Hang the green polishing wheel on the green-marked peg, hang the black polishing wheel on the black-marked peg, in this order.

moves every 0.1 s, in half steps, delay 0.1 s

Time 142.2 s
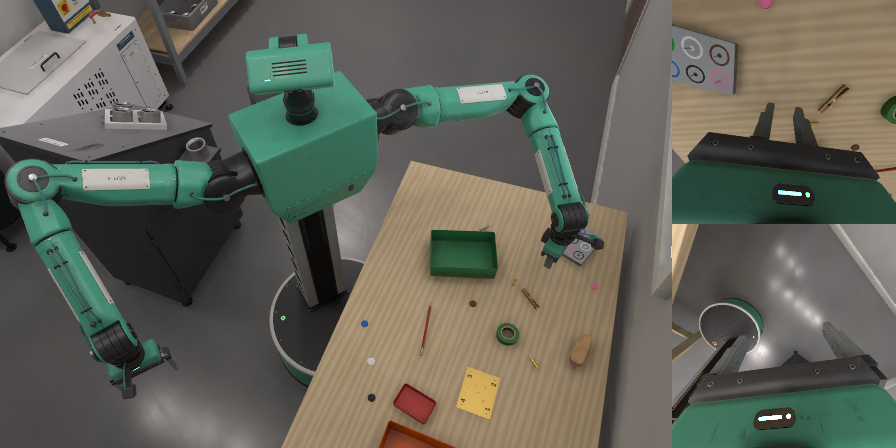C553 R358800360500600500412500453110e318695428 L624840455501600501436501423029e610755541

L408498438500508502500
L408498438500506500500
L408498440500506500500
L410498440500506500500e497534432
L408498438498508500500e495532424
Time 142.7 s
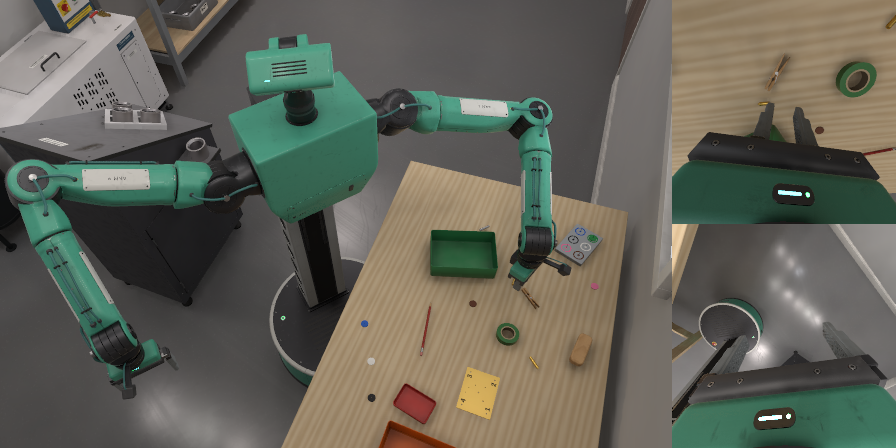C553 R358800360500600500412500453110e318695428 L599839437500600501431501428029e610764526

L408498438498508500500e491534422
L408498440500506502500e485536419
L408498440500506502500e480536415
L408500438500508500500e476534411
L410500440500508500500e470532410
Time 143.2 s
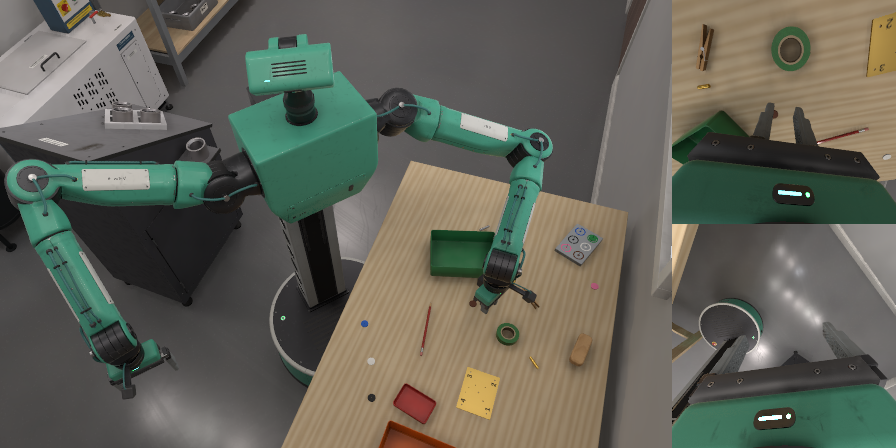C553 R358800360500600500412500453110e318695428 L573839419500600500426500432029e607774505

L408498440498506500500e464528410
L408498440498506500500
L410498440500508500500
L410498440500508500500
L408498438498506500500
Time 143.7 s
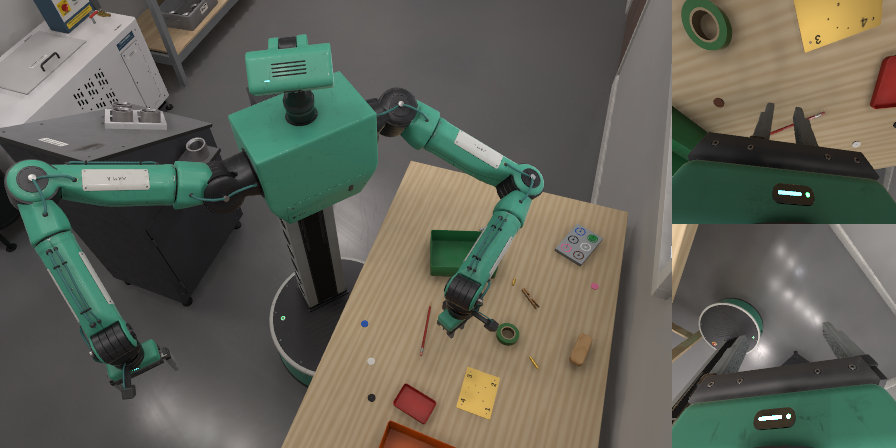C553 R358801360500600500412500453110e318695428 L548840402500600501422501438029e597781480

L410498440498506500500e442510416
L410498442498506500500e438504416
L412496442498508500500
L410498440500508500500
L410498440500506500500
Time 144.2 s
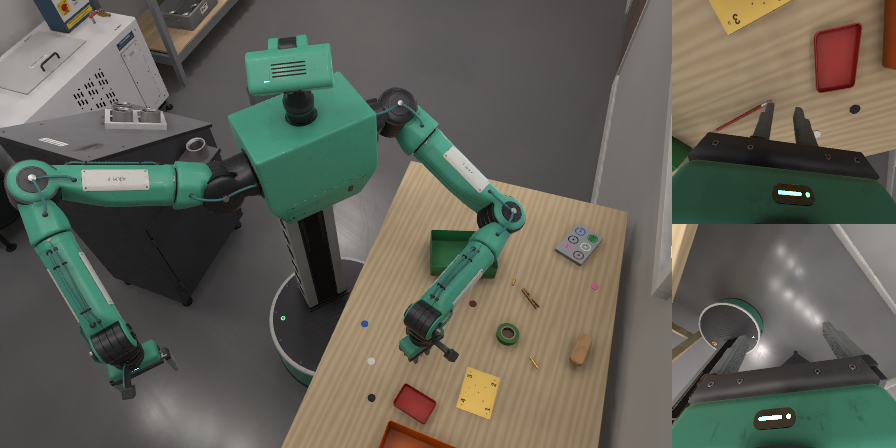C553 R358801360500600500412500453110e318695428 L522840384500600500418501443029e580785457

L408498440498506502500
L410504442498508502500e415494436
L416514445498508500500
L437532460498506500500
L460546475498506500500
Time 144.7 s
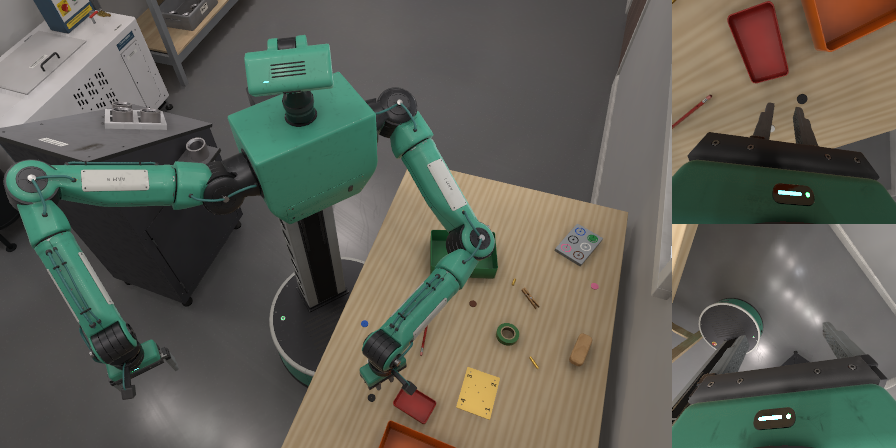C553 R358801360500600500412500453110e318695428 L497842367500600501414501449029e556784438

L481544489498508500500
L494532498498508500500
L502516502
hold
hold
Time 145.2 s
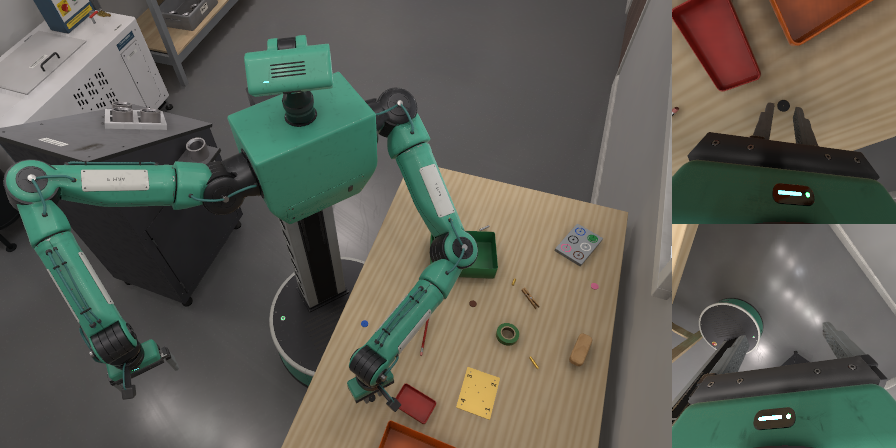C553 R358801360500600500412500453110e318695428 L492851363500600500411500454029e548787436

hold
hold
hold
L502498504
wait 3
L502498502
hold
hold
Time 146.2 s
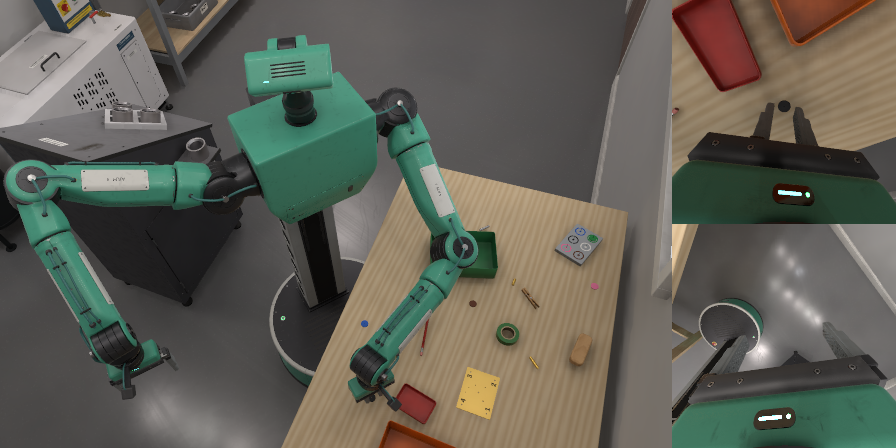C553 R358801360500600500412500453110e318695428 L492852363500600500411500454029e548788436

hold
L498502506
L497508508
L497516508
L495522508
L497524508
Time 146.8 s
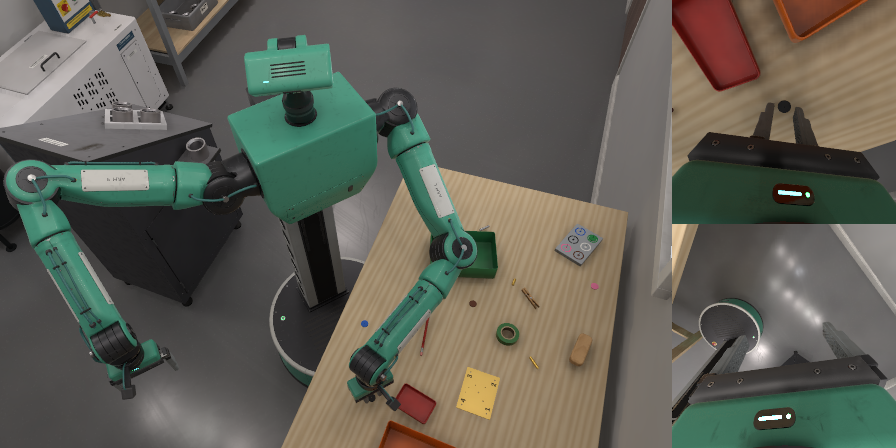C553 R358801360500600500412500453110e318695428 L491854364500600500411500454029e548789437

L500520504
L500512502
L500506502
hold
hold
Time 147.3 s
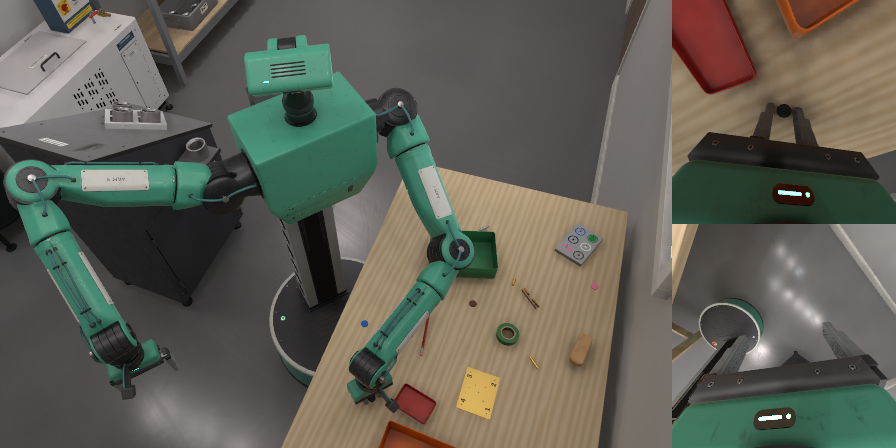C553 R358801360500600500412500453110e318695428 L491859365500600500411500454029e546791438

L500498504
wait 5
L502498502500500500497
L502498502500500500496
hold
L500498502500500500497
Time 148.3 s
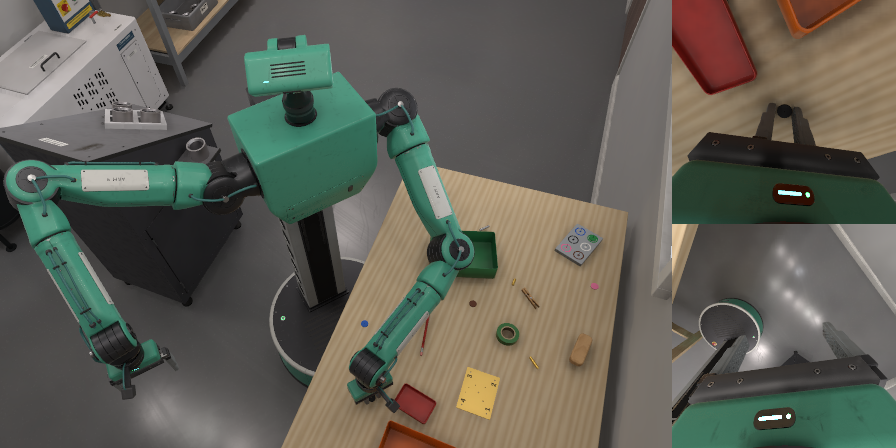C553 R358801360500600500412500453110e318695428 L491859365500600500411500454025e547791438

hold
L500498504500500500497
hold
hold
L500498502
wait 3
L500488502500500500497
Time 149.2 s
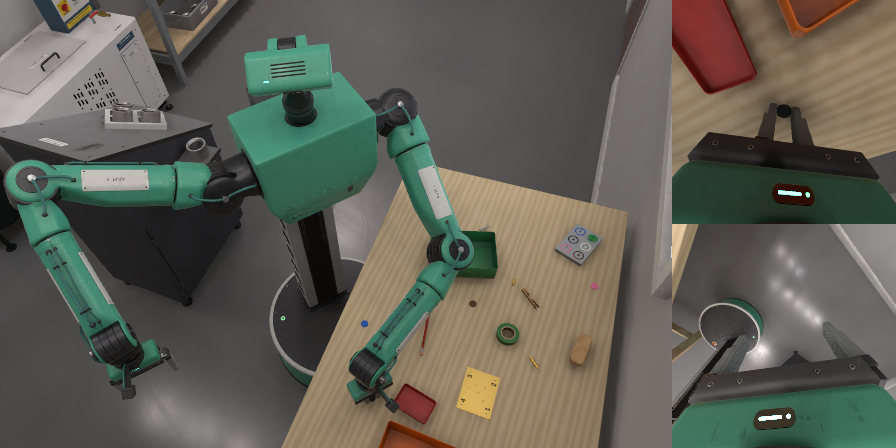C553 R358801360500600500412500453110e318695428 L491859365500600500411501454021e546791438

L502476504e506486494
L504456504500496500497e516478495
L509436507500494502497
L530426522500494500497
L551430539500494500497
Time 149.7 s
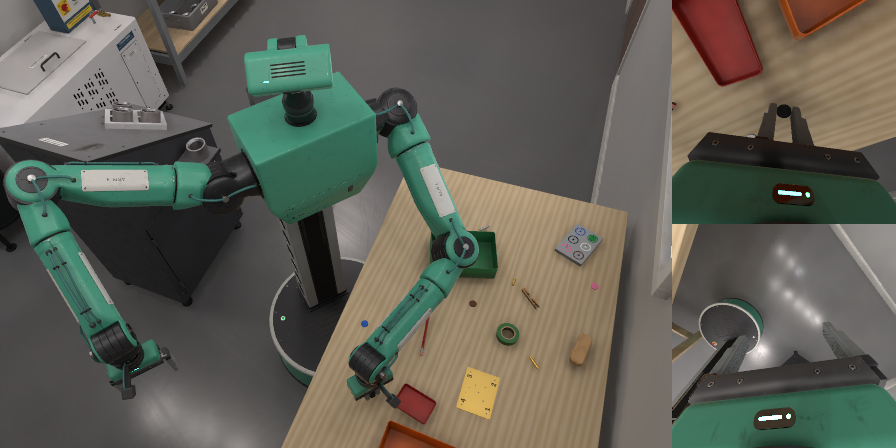C553 R358801360500600500412500453110e318695428 L491850365500600500413500452021e550787437

L570452553500492500497
L582480563500492500497e582496551
L589494566500494500497
L589498566502494500497
L587500566502492502497
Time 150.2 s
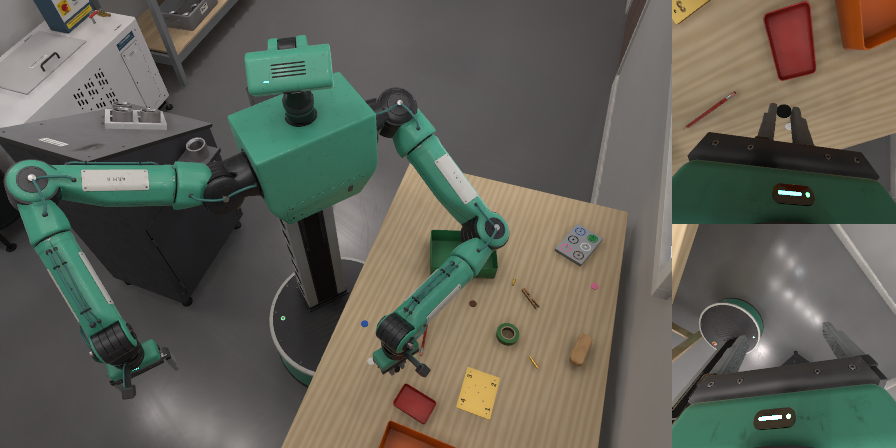C553 R358801360500600500412500453110e318695429 L510839379500600499416500446021e571785449

L589500566502492500497
L589500566500494500500e565490576
L587500566500494500497e561484576
L587500566502492500500
L587500566502494500500
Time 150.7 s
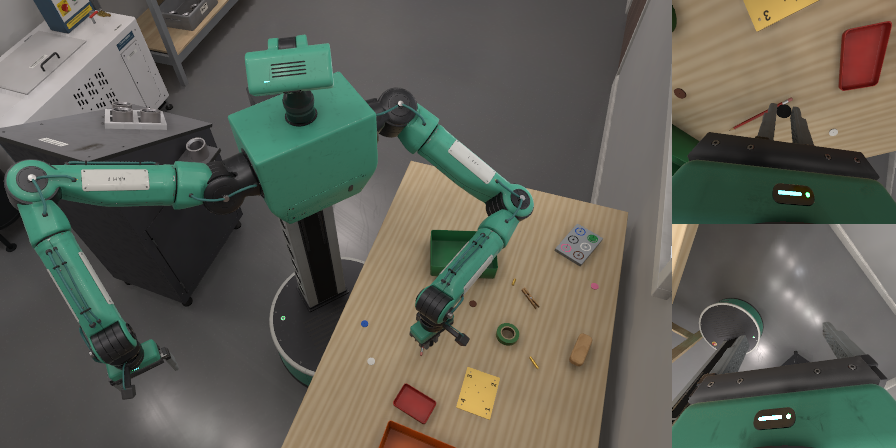C553 R358801360500600500412500453110e318695428 L534839397500600500419500441021e591783471

L587500566500494500497
L585500564500492500500
L587500566500494500500
L589498566500494500500e536466586
L586498564500492500500e530462582
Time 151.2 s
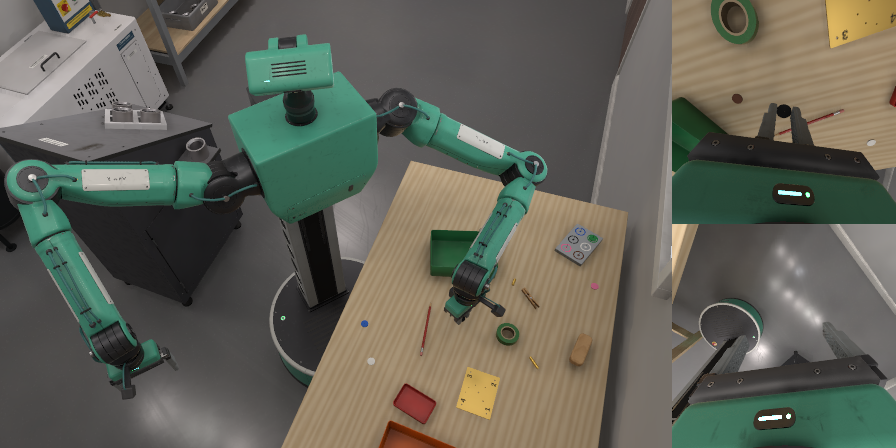C553 R358801360500600500412500453110e318695428 L558839415500600500423500436021e603778496

L586500564502492500500e524464583
L586500564502494500500
L587500566500494500500
L587498566500494500500
L587500566500492500500
